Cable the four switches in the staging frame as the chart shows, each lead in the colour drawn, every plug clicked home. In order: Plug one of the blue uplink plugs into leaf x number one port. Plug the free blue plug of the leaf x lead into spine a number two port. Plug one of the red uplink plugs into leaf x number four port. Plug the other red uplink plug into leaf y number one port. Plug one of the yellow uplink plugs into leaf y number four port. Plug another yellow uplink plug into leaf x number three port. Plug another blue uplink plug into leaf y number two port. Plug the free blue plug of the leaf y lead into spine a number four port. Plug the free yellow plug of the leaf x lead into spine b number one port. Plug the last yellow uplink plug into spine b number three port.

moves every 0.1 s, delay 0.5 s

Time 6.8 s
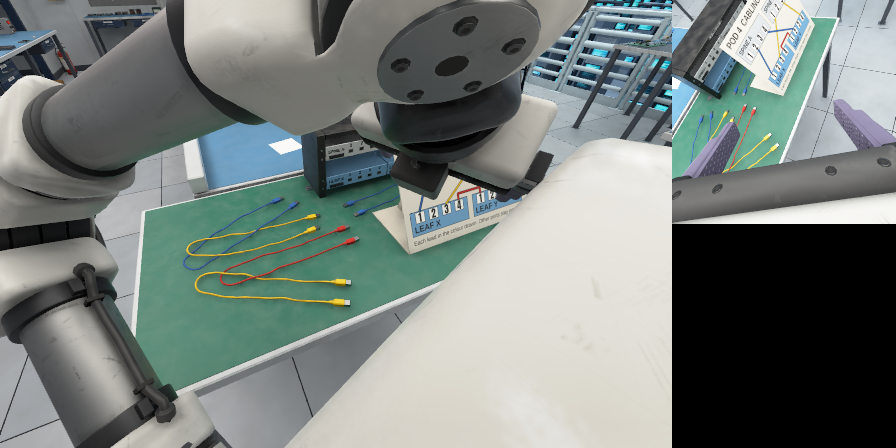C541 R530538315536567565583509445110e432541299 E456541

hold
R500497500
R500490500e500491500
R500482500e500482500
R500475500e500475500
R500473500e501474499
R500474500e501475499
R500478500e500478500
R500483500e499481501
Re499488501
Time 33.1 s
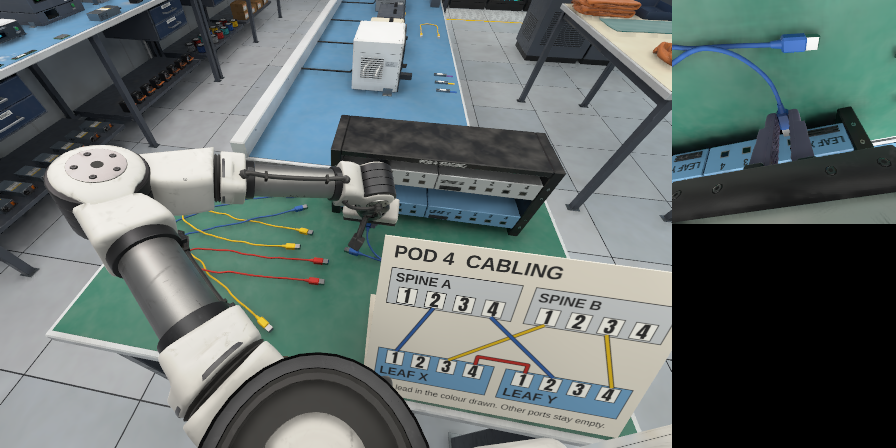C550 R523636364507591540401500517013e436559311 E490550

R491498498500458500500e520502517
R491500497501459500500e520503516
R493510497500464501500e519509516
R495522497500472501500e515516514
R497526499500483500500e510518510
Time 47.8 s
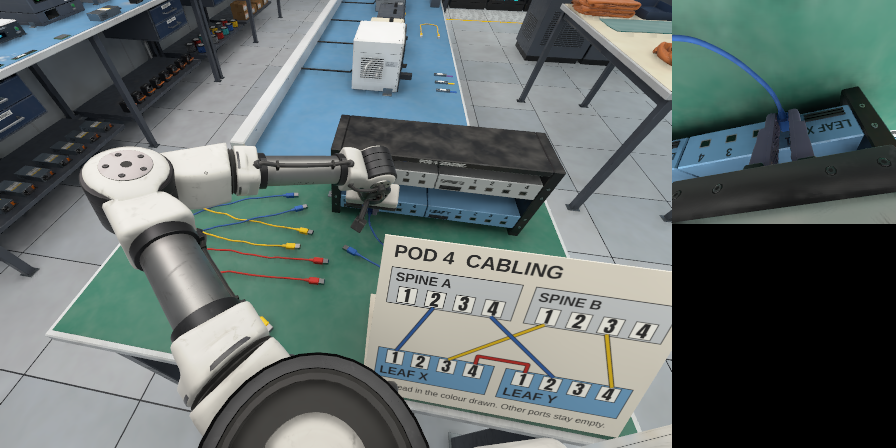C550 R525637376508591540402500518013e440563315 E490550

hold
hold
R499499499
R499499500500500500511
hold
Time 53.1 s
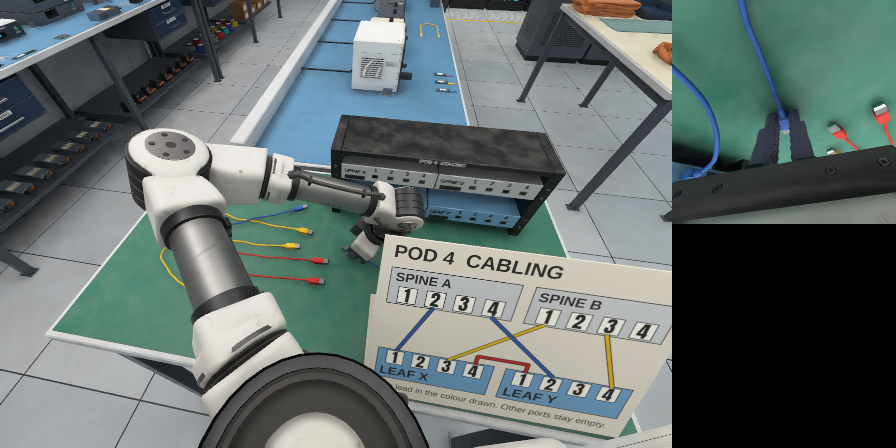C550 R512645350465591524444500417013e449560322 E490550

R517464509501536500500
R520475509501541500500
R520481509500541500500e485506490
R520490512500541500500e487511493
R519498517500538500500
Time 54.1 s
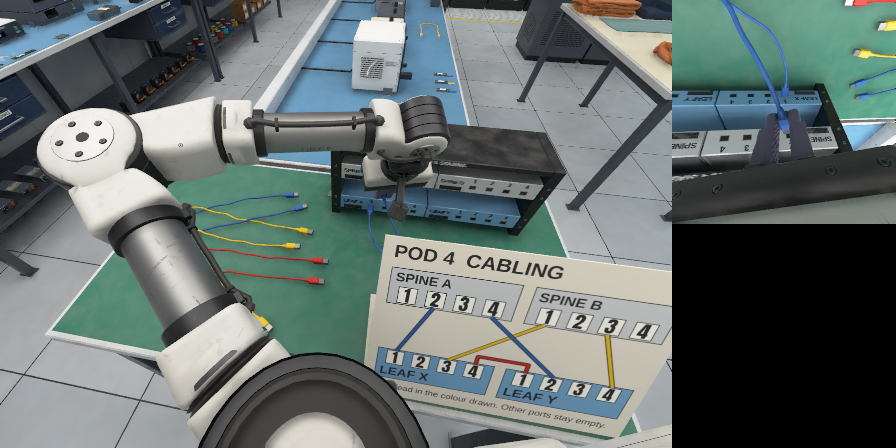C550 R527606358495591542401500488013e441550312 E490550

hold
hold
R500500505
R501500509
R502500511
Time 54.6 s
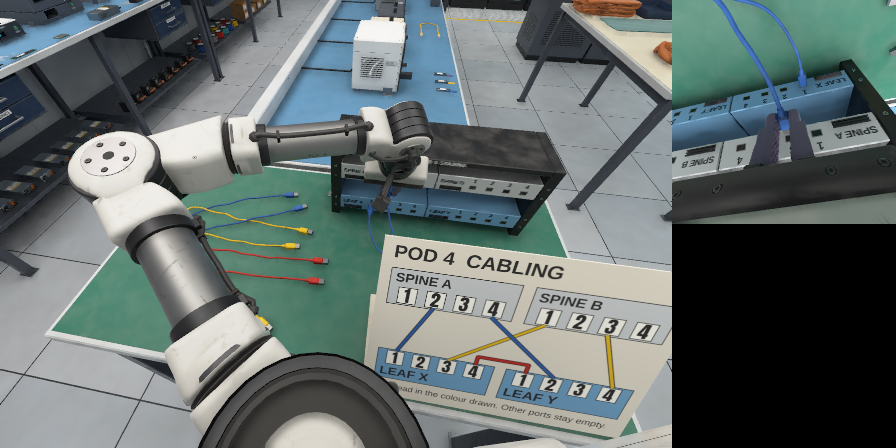C550 R532612367508591541402500518013e441558315 E490550

R502500510e504498503
R501500509
R501500507
R501500505
hold
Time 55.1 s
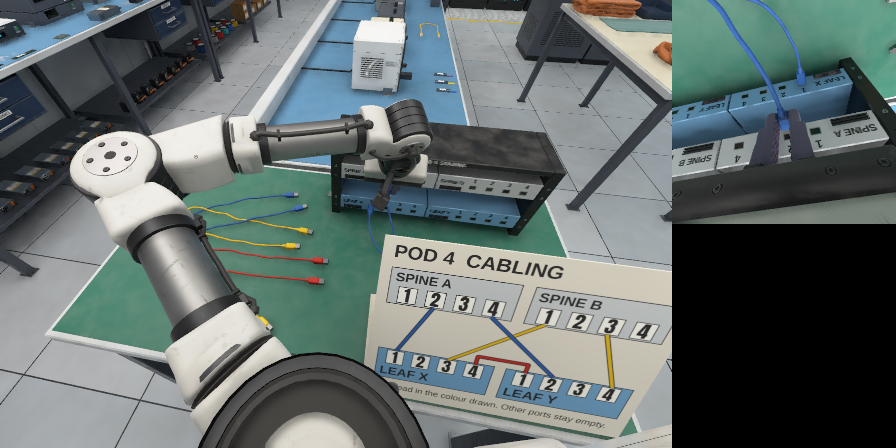C550 R532612368507591541402500518013e442558316 E490550

hold
R499500502502500500500
hold
hold
hold
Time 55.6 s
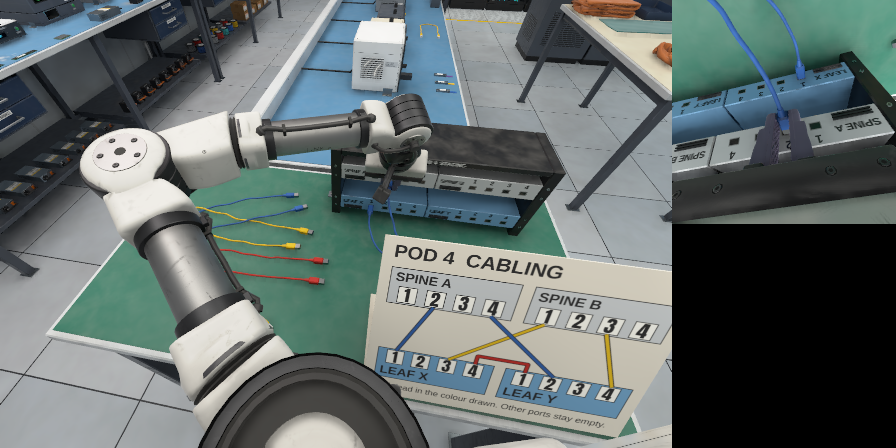C550 R533612372507591540402500518013e443558317 E490550

R500500505
R500500509
R500500512
R500500512
hold
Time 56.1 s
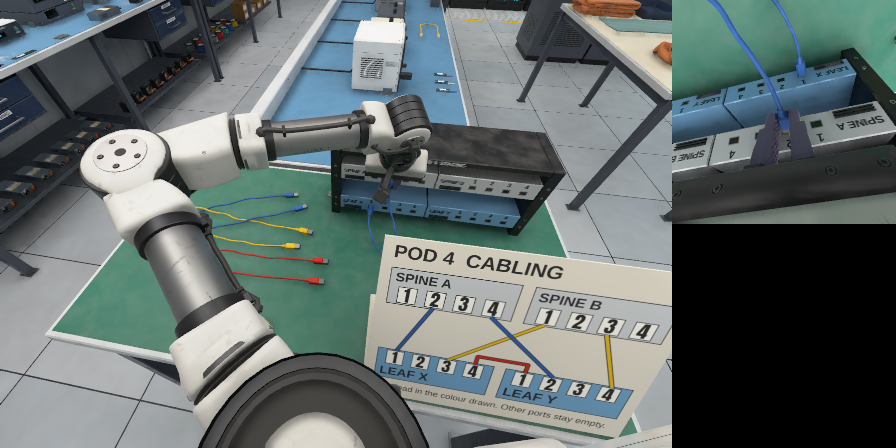C550 R533612372508591542402500519013e443558317 E490550

hold
R499500502
R498500499
R498500498
hold
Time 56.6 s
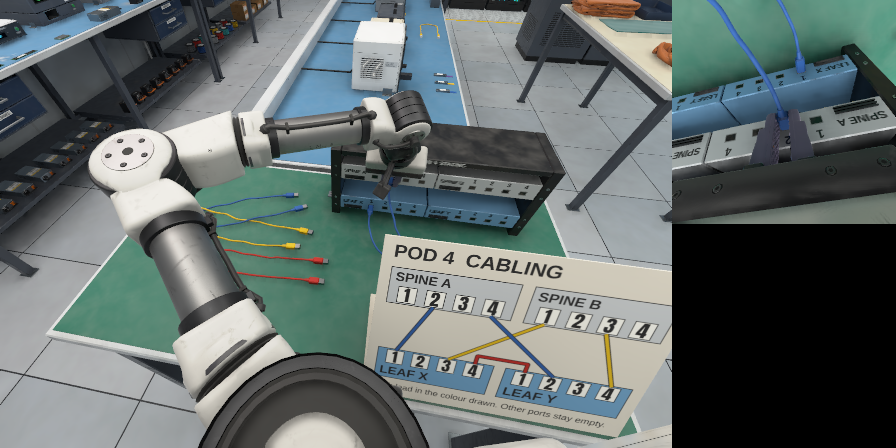C550 R534612375508591541402500519013e444559318 E490550

hold
R498500499
R498500500499500500511
hold
hold
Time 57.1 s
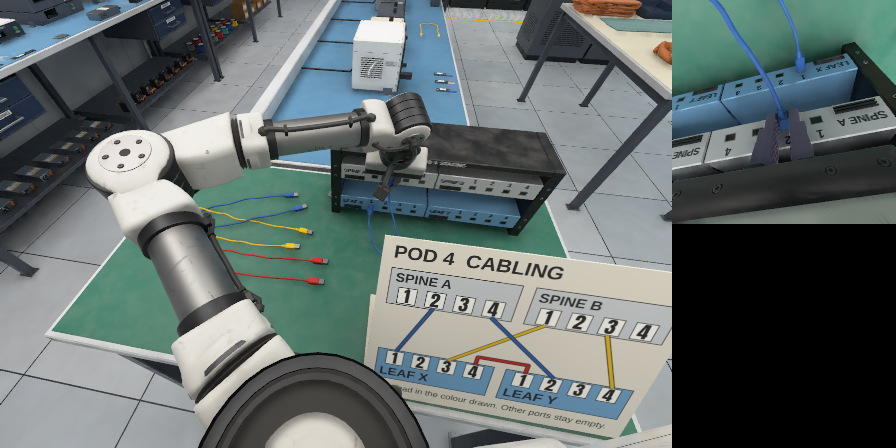C550 R533612374508590542402500519013e444559317 E490550

hold
R500500500
hold
hold
hold
R498484491e499488495
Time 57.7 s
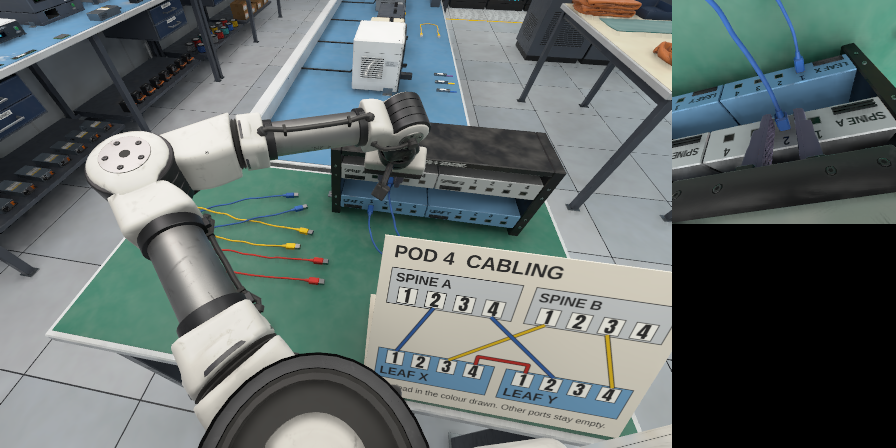C550 R533612374508591542402500519024e443559317 E490550

R496469481e494481489
R491462473500504500500e484482481
R486471472500510500500e478492477
R480488478500518500500
R475506483500525500500
R468520484499532500500
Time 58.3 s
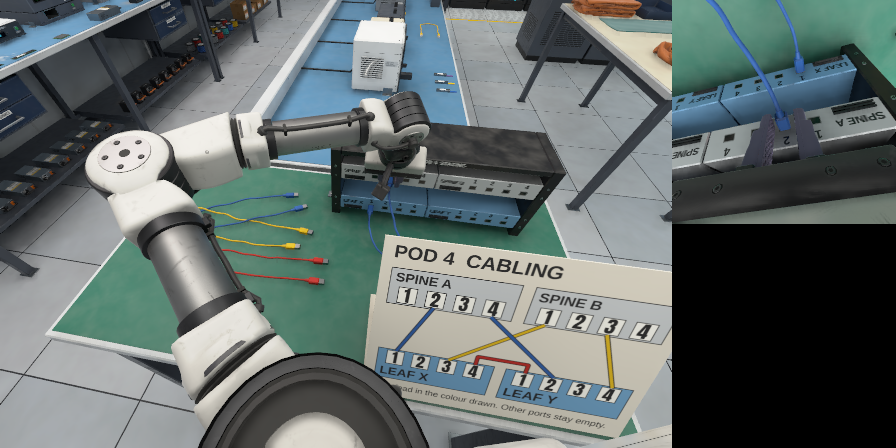C550 R533612374508591542402500519024e443558317 E490550

R461526482499538501500
R458528480499541501500e465547454
R457529479500542501500e472545454
R457529479500542500500e479542457
R457530479500543500500e487538465
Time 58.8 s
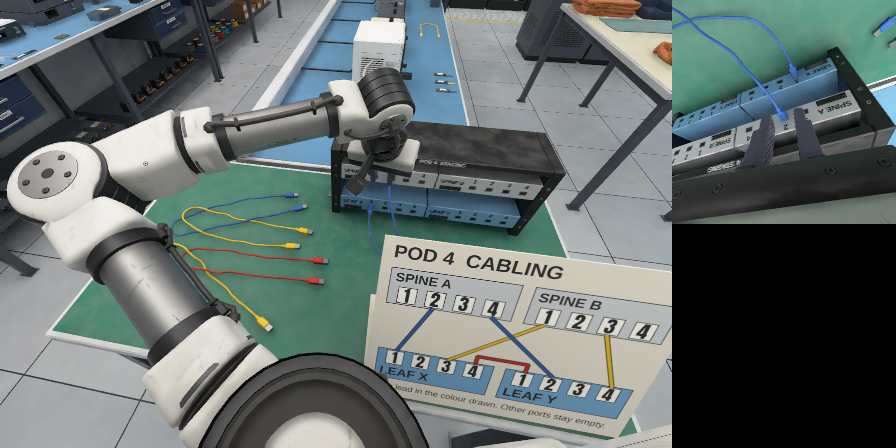C550 R526599363515590540406500535024e431557305 E490550

R457530479500543501500e491532470
R459533479500540501500e496526478
R472538484500530501500
R486542489500519501500
R497530495500509501500
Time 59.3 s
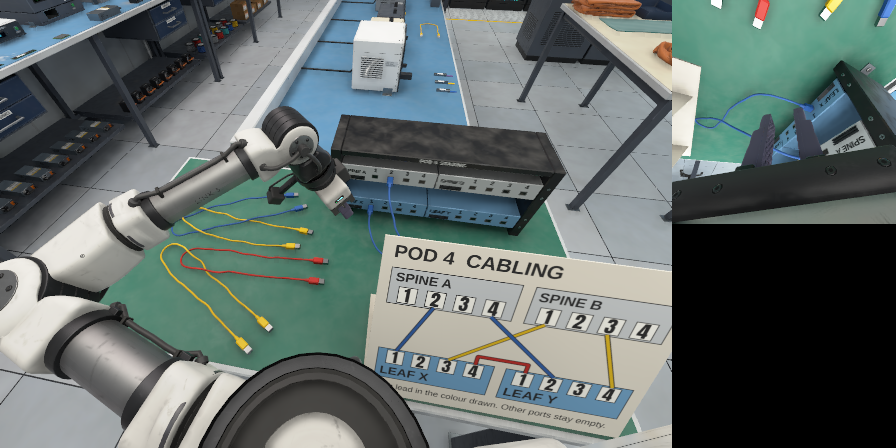C550 R507612353536591522447500585024e415580283 E490550

hold
R500501500
hold
hold
R504517501500501500500
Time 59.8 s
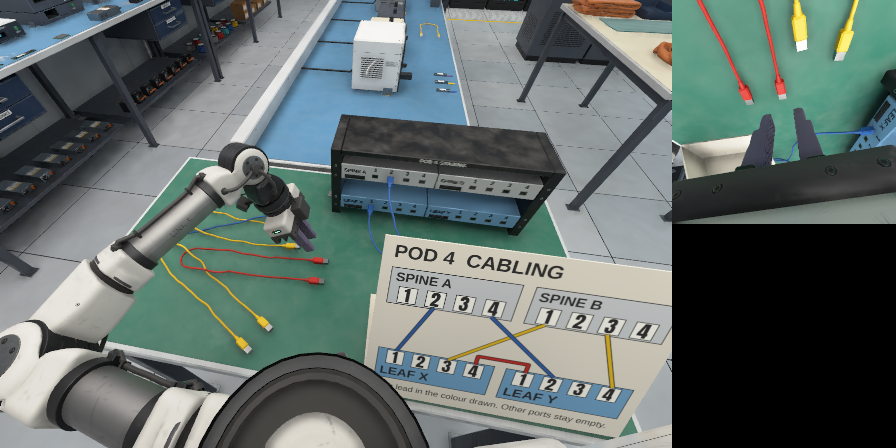C550 R489631344542591496510500600024e413595273 E490550

R508533501500502500500e505515503
R508536501e505514503
R503525501
R500512500
R499504500
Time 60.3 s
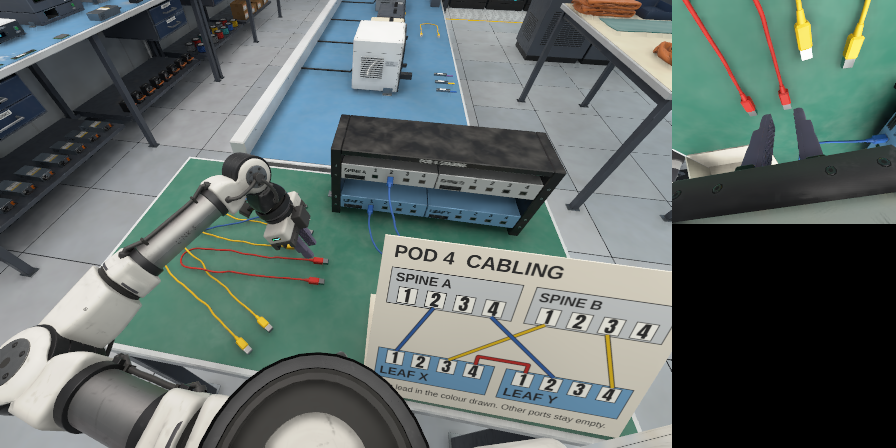C550 R489634343541591495512500599024e414596272 E490550

hold
R500502500500500501476
hold
hold
hold
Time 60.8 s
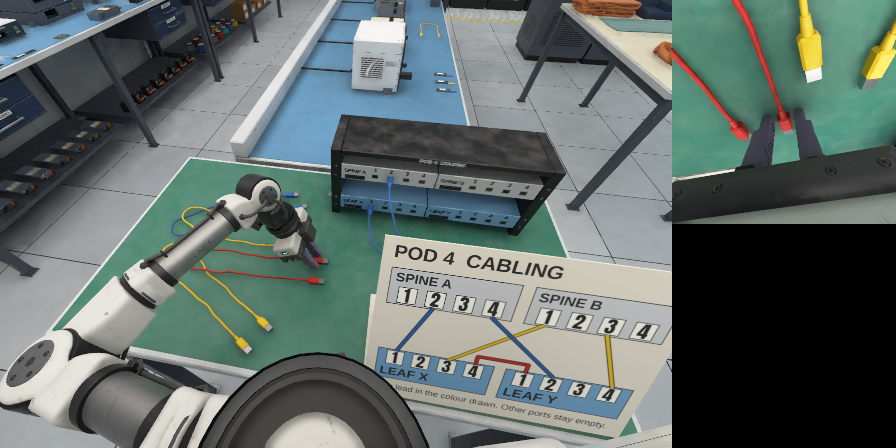C550 R491646344542591494514500599024e415602273 E490550

hold
hold
hold
hold
R502484503500497499500
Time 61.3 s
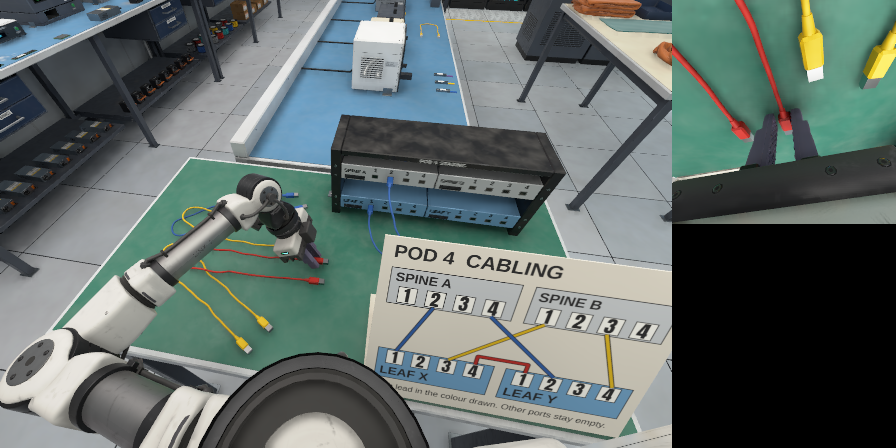C550 R491647344541591494514500599014e415602273 E490550

R507465504500494499500
R517451503500489500500e498476512
R529452501500485500500e498475514
R542461499500482499500e503478521
R552473496500481499500e507482527
R557480494500479499500e512483533
R558484495500477499500e516480538
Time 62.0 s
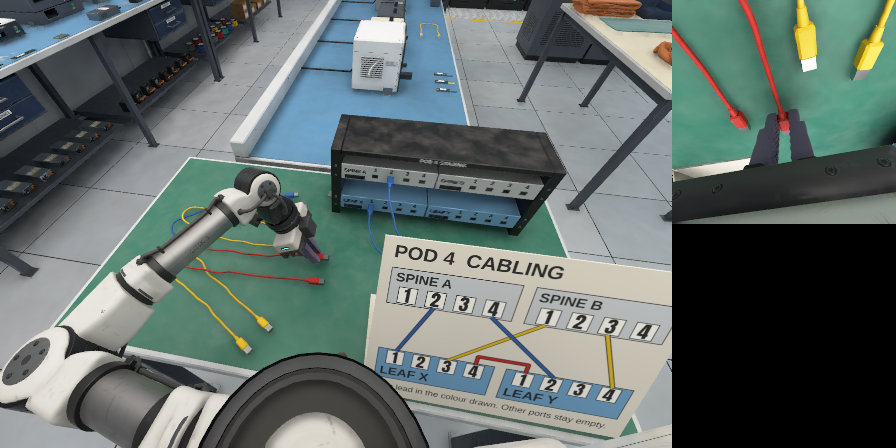C550 R492640344542591496510500599013e415599274 E490550

R557488500500472499500
R555494506500466499500
R548500512500461499500
R539506517500459500500
R531511520500458500500e544485546
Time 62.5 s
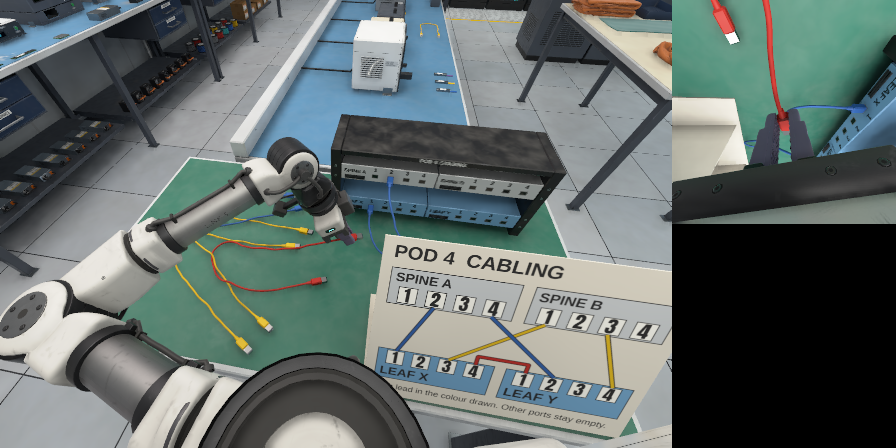C550 R513623343541591508480500598013e417588286 E490550

R526515522500458499500
R522521525501462499500
R519525528500468500500
R514530528500480500500
R508531525500490500500e517513510
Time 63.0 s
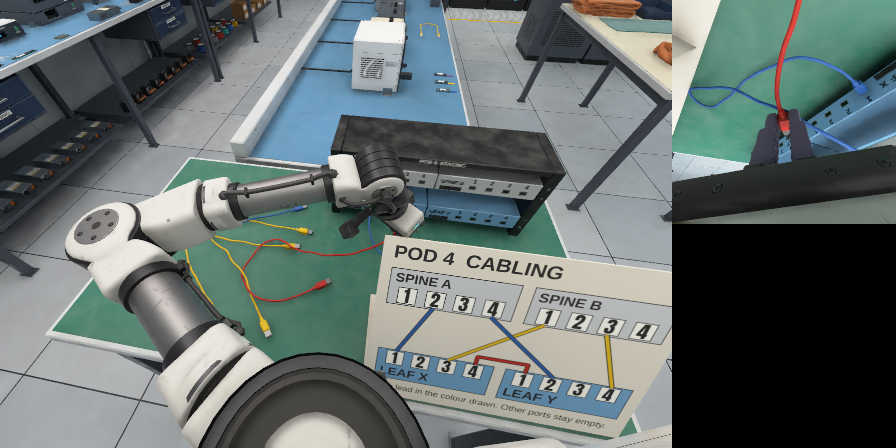C550 R538621347529591529429500571013e432578310 E490550

R502521515e506508503
R500508506e502500501
Re499501499
hold
hold
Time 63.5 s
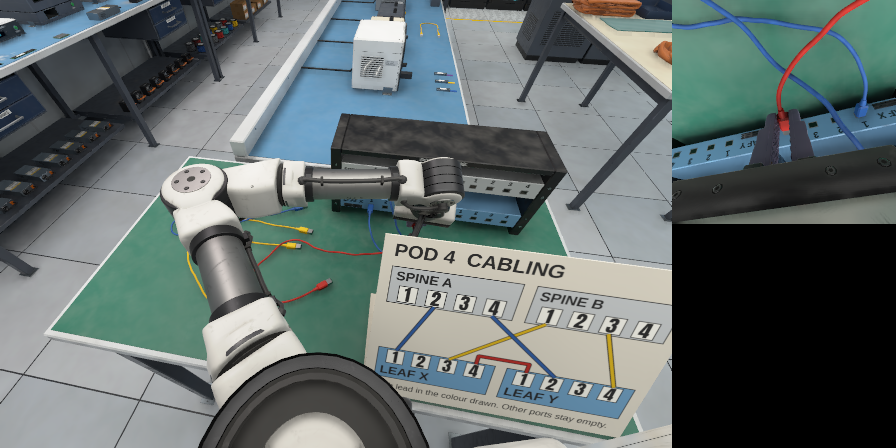C550 R549631359508591541402500520013e453578326 E490550

hold
R500500500
hold
hold
hold
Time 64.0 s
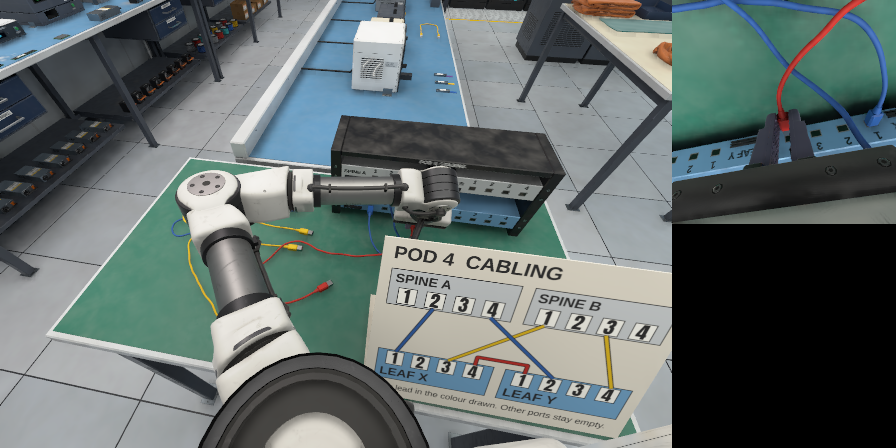C550 R549637363508591541402500518013e455581327 E490550

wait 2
R501499505
R501499510
R501499512
R502500510
R502500509
R502500508
hold
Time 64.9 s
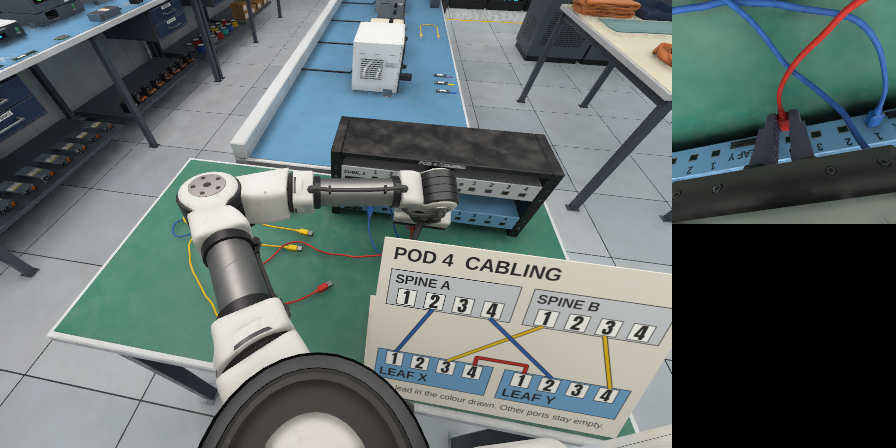C550 R549638364508591541402500518013e455582327 E490550

hold
hold
hold
hold
hold
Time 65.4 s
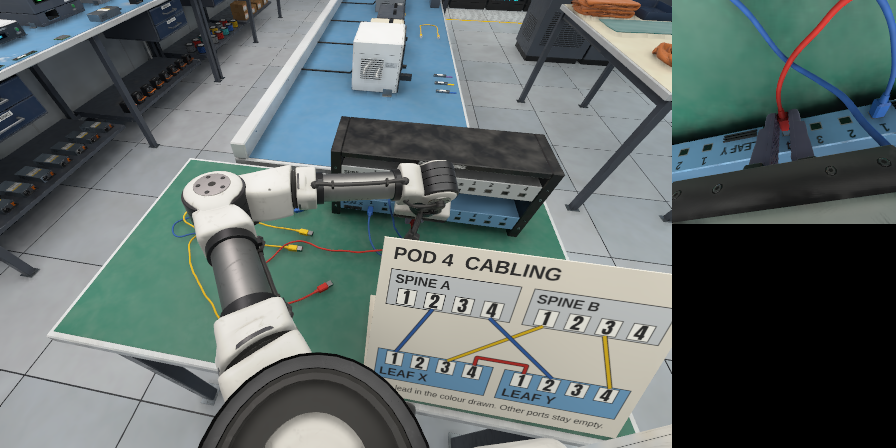C550 R550638368508591541402500518013e457583328 E490550

hold
hold
hold
R499499506
R500499509
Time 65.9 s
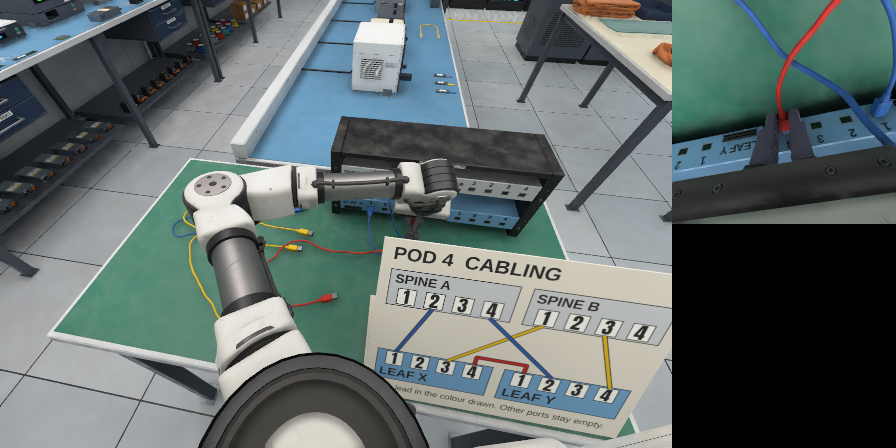C550 R551638369508591541402500518013e457583328 E490550

R500499512
R500499512
hold
hold
R499500503
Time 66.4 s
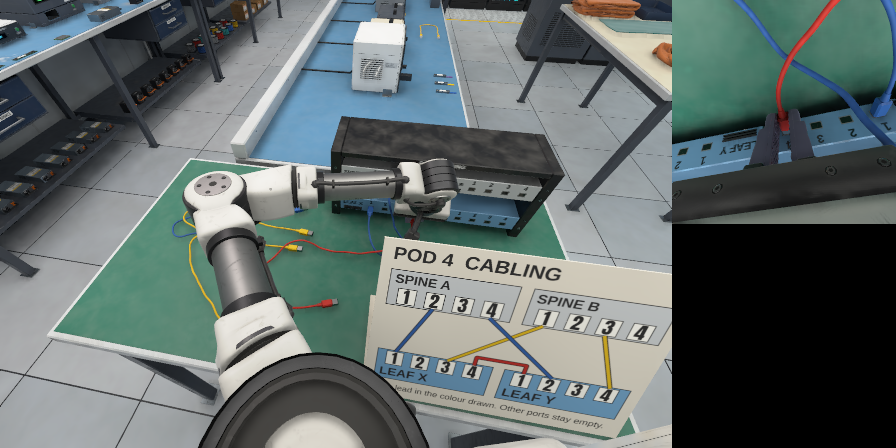C550 R551638369508591541402500518013e457583328 E490550

R498500499
R498499498e498497499
Re497496499
hold
hold
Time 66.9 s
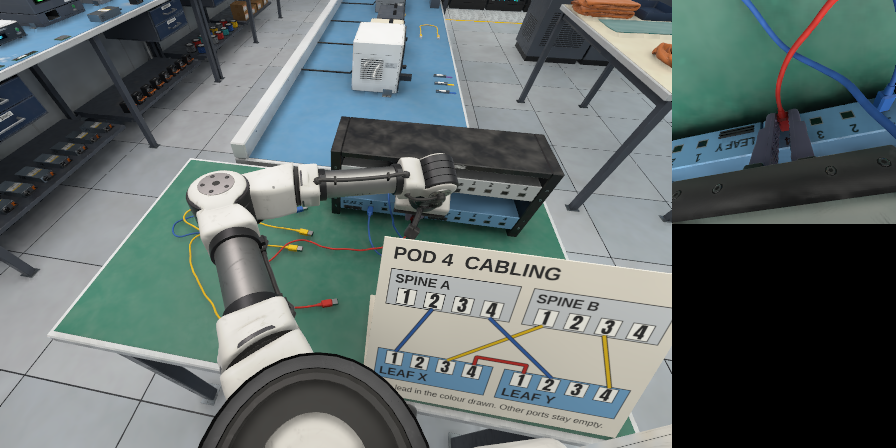C550 R551638371508592539402500518013e458583329 E490550

hold
R498499500
R498499500500500501511
hold
hold
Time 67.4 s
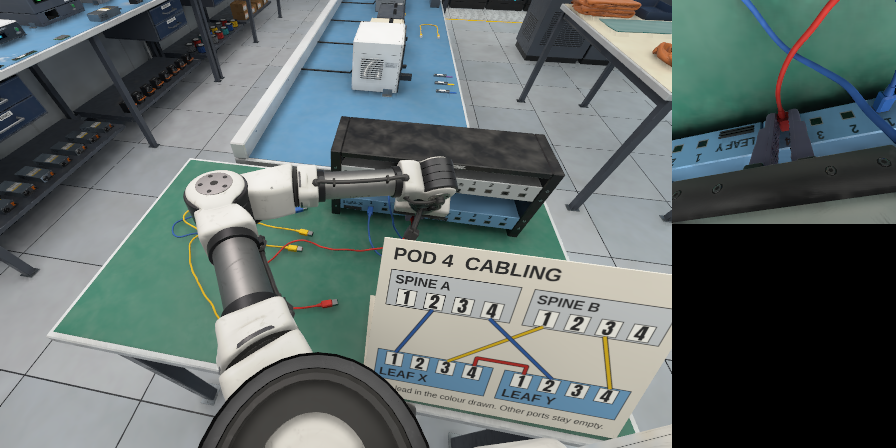C550 R551638371508591541402501518013e457582328 E490550

hold
R499499500
hold
hold
hold
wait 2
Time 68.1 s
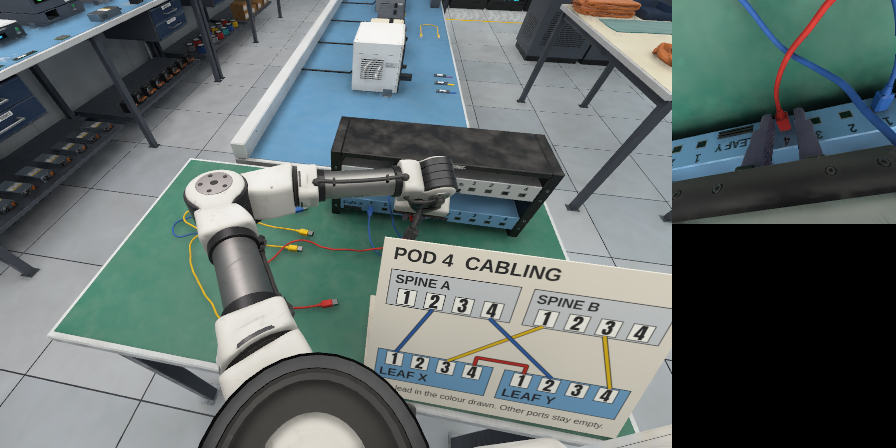C550 R551638371508591541402500519024e457582328 E490550

R500501500
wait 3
R498485491
R497468481500500500503
R495452475e492474496
R495447476500501500508e491471495
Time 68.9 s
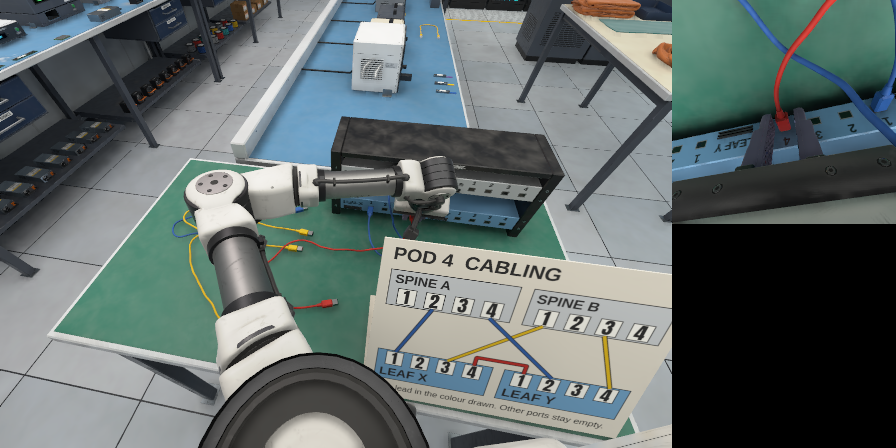C550 R551638371507591541402500518024e457582328 E490550

R492444481500504500500e488471492
R488446485500510500509e484477488
R476457481499521500500e465491476
R465472472499532500500e448506462
R456487466499539500500
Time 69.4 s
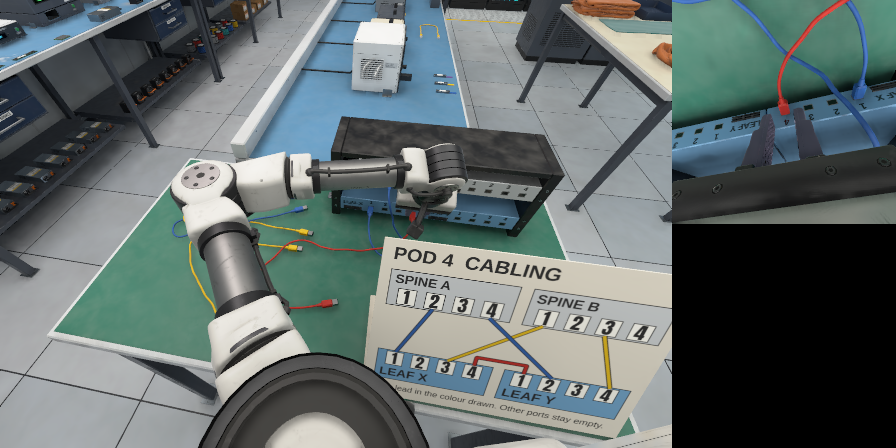C550 R549625364508591542402500519024e455577327 E490550

R453496464500542500500
R453504463500542500500
R453508462500542500500
R453514462499542500500
R453519463499541500500
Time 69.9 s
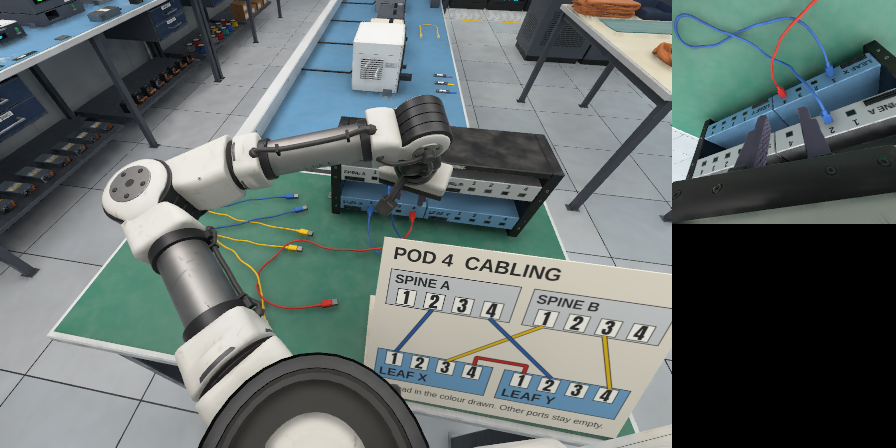C550 R538604352521591537413500549034e442569318 E490550

R455527464499539501500
R458534466500536501500e492538451
R462540469500533501500e495532453
R467544473499528500500e494516455
R480547481499520501500e496512465
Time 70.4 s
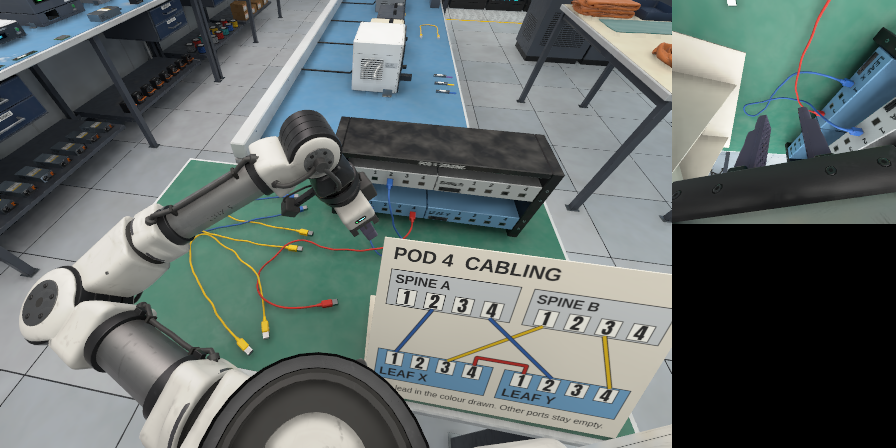C550 R515607334540591514467500594034e419589290 E490550

R492546488500512501500e501514476
R500530494
R500512497
hold
hold
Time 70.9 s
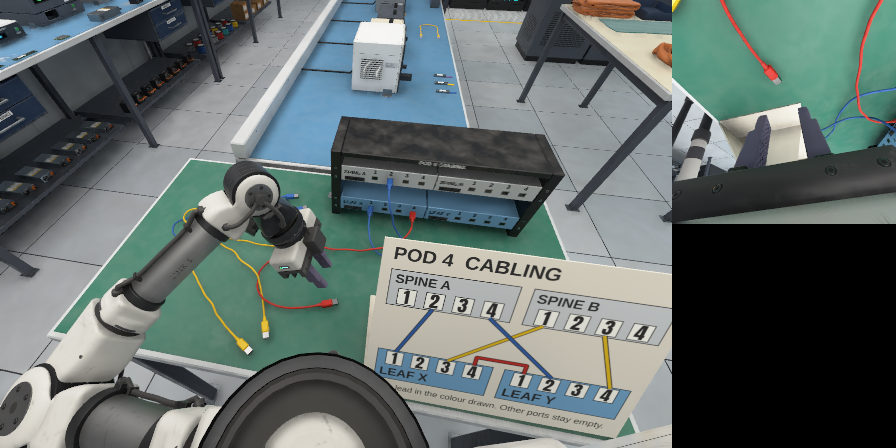C550 R496625319541591491522500598034e415606265 E490550

R500500501
hold
hold
R500500501
hold
